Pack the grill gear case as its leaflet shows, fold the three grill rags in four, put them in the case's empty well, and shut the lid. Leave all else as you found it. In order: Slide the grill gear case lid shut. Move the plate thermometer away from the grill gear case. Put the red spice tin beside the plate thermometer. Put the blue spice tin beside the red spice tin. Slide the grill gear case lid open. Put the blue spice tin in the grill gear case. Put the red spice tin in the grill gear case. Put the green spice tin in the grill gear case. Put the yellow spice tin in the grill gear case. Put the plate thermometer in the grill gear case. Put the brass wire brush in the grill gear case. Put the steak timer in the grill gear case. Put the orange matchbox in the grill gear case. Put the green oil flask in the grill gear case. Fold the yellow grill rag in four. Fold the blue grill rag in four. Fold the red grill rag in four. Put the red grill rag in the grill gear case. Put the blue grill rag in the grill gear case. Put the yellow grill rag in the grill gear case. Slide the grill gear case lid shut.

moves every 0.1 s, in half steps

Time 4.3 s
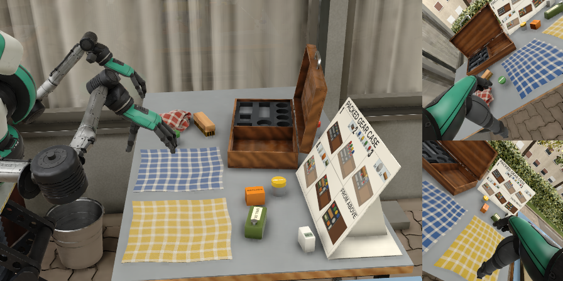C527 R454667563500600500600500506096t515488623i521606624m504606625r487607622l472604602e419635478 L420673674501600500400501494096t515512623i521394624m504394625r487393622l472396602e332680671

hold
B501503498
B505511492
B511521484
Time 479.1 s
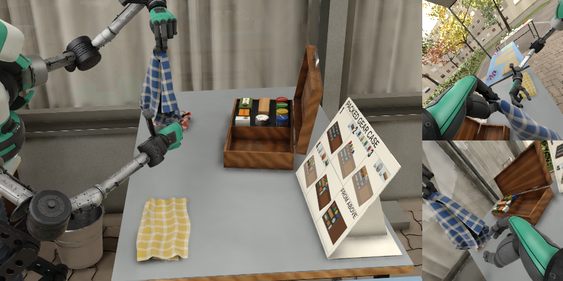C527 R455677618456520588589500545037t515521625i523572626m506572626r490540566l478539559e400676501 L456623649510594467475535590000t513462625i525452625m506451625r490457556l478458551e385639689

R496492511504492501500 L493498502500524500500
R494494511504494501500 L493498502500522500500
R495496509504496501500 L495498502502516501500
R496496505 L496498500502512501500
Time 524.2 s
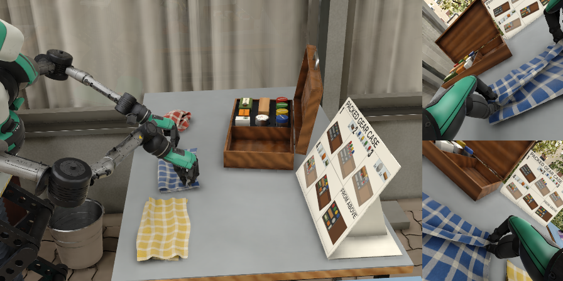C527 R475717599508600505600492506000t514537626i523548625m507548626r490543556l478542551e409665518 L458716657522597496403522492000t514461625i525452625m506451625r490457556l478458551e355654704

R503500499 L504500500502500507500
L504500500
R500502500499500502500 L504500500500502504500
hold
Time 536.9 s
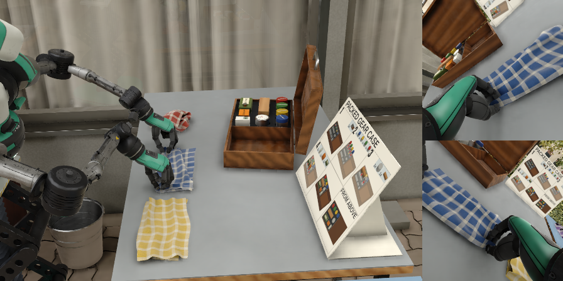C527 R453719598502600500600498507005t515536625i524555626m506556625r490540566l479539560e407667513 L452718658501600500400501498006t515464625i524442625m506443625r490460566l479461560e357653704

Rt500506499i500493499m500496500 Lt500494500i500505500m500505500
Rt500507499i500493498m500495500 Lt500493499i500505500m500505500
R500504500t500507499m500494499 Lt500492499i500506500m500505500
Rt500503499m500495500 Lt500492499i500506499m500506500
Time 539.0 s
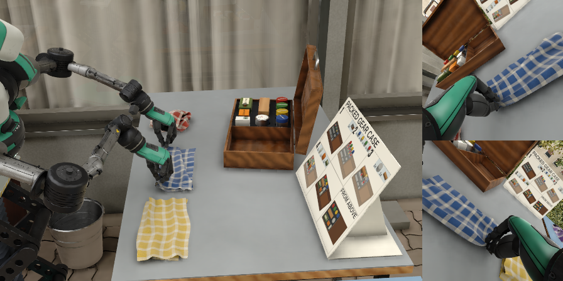C527 R454712598502600500600498507000t515540625i525550626m506551625r490542556l478542551e408665513 L453711658501600500400501498000t515460626i524449626m506449626r490459557l478459551e357651704

R519462501 L519462501l500499500
R527454501501500498500 L525452501500498496500
R533446502501500496500 L532446501
R535442502500500496500e512468509 L532444499501498496500
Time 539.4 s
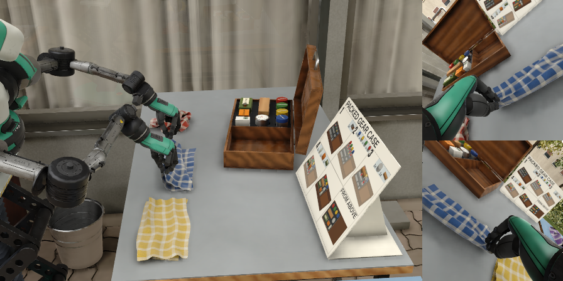C527 R459704598503600500600497507000t515540625i525550626m506551625r490543556l478542551e410661514 L458702658503600500400503497000t515460625i524449626m506449626r490457556l478458551e360650703

R538440501500500496500e512466509 L534440500501498496500
R536442500500500496500e509468510 L534442500500496496500
R536440500501500496500 L536440500500496496500
R535440502501500496500 L534442500501498496500
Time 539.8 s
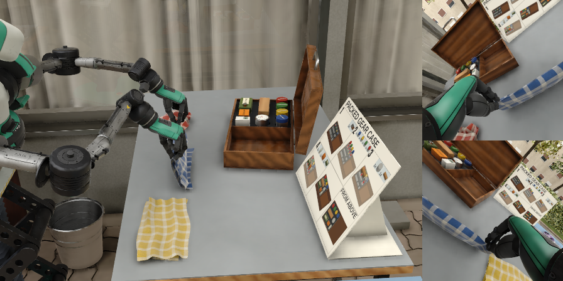C527 R467691598506600500600494506000t515540625i525550626m506551625r490543556l478542551e412654516 L465690658506600500400506495000t515460625i524449626m506449626r490457556l478458551e365649701

R533446502500500496500 L530446498501498496500
R529454502500500496500 L526452499
R523464502 L519464501499498497500
R513478500501500498500 L513478500
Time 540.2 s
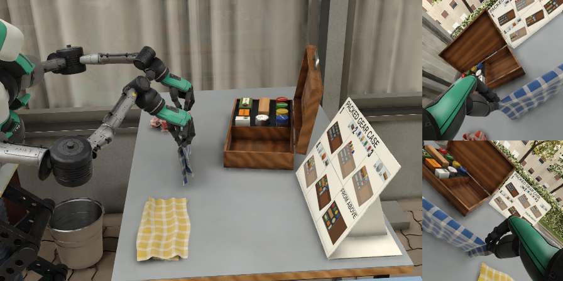C527 R473682599508600500599492506000t515539625i525550626m506551625r490543556l478542551e413650519 L471681658508600500400508494000t515460625i524449626m506449626r490457556l478458551e370648699

R504488500 L506490500501500498500
hold
hold
R500500500
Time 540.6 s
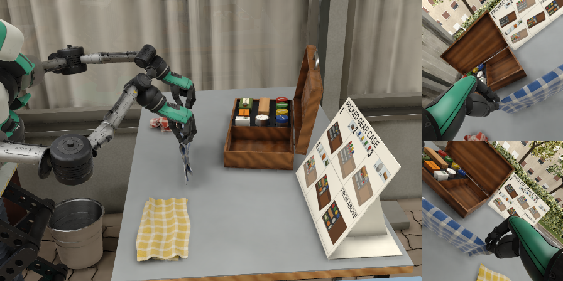C527 R474680599508600500599492507000t515539625i525550626m506551625r490543556l478542551e413649519 L472679658508600501401508494000t515460625i524449626m506449626r490457556l478458551e371648699

hold
hold
hold
hold
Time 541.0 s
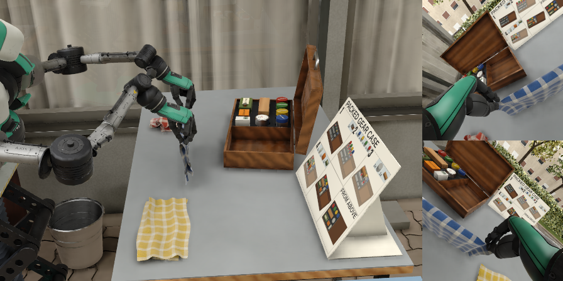C527 R474681599508600500599492506000t515539625i525550626m506551625r490543556l478542551e413649519 L472679658508600501401508494000t515460625i524449626m506449626r490457556l478458551e371648699

hold
hold
hold
hold
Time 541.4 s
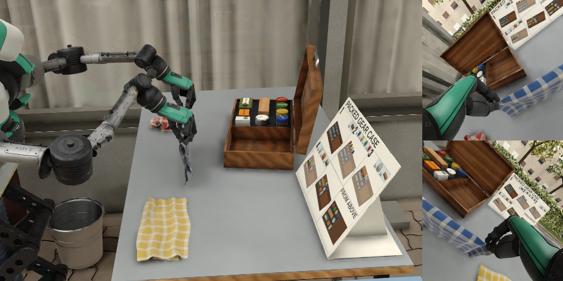C527 R474681599508600500599492506000t515539625i525550626m506551625r490543556l478542551e413649519 L472679658508600501401508494000t515460625i524449626m506449626r490457556l478458551e371648699

hold
hold
hold
hold
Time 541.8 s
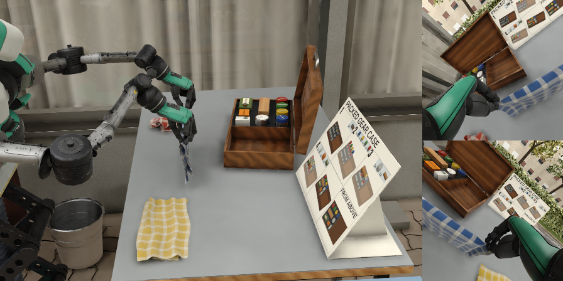C527 R474681599508600500599492506000t515539625i525550626m506551625r490543556l478542551e413649519 L472679658508600501401508494000t515460625i524449626m506449626r490457556l478458551e371648699

R513502500501500498500 L513502500501500498500
R528506500501500496500 L527506501500500496500
R540510502500500494500 L540510502500500494500
R544512501501500492500 L544510503500500494500e522502487
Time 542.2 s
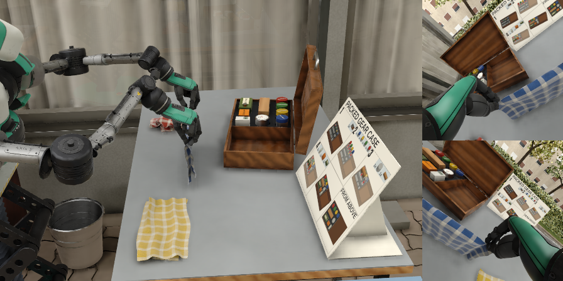C527 R479682599510599501599489506000t515539625i525550626m506551625r490543556l478542551e413650520 L477680658511599501401511494000t515460625i524449626m506449626r490457556l478458551e373649697

R544510503501500492500e501496513 L544510503500498494500
R542510501501500492500 L542510503501498492500
R538512501501500492500 L538514501501500492500
R530522500501500492500 L529520502501500492500
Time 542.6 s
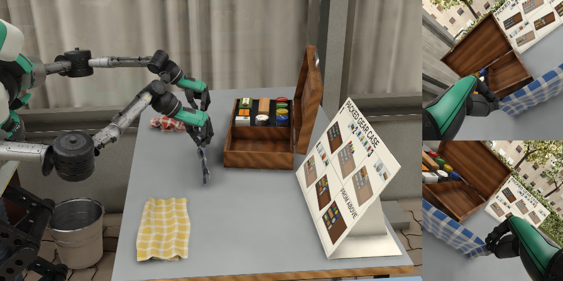C527 R488684599516599501599484506000t515539625i525550626m506551625r490543556l478542551e413650523 L486683659515599501401515493000t515460625i524449626m506449626r490457556l478458551e378650694

R516524502 L515524501500500494500
R502524501502500494500 L502524501500500494500
R490522498502500494500 L490524498500500494500
R484522498500500494500 L484522498500500494500
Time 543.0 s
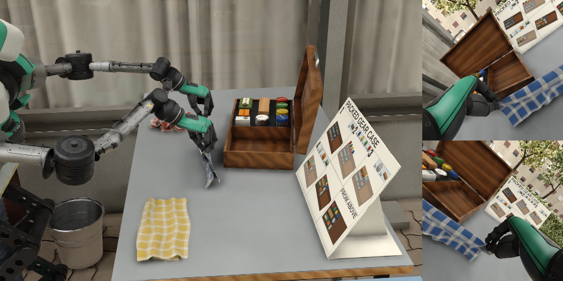C527 R489689600519598502598480506000t515539625i525550626m506551625r490543556l478542551e413653523 L487688659519598501402519494000t515460625i524449626m506449626r490457556l478458551e377652694

R479520499500500496500 L477520500
R475518499500500496500 L473518499501500496500
R471518498501502496500 L470516500500500496500
R469516497501500496500 L469514497500500496500
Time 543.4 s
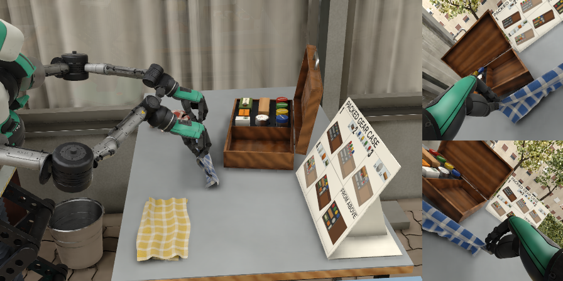C527 R485693599523597502597477506000t515539625i525550626m506551625r490543556l478542551e412656520 L482692659523597501403523494000t515460625i524449626m506449626r490457556l478458551e372653697

R468514499500500496500 L468512499500500496500
R469512497500500496500e497504484 L468512499501500496500
R468512499500500496500 L468514499501500496500
R469514497500500496500 L469516497500500496500
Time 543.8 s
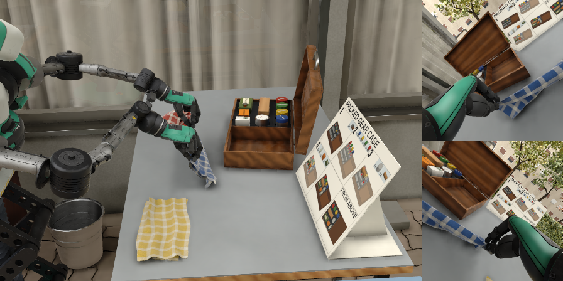C527 R478696599526596502596474506000t515539625i525550626m506551625r490543556l478542551e411657516 L476695659526597502404526494000t515460625i524449626m506449626r490457556l478458551e366653700

R468518499501500496500 L471516498500500496500
R471516498501500496500 L471516498500500496500
R471518498500500496500 L471516498500500496500
R471518498500500496500 L470518500500500496500
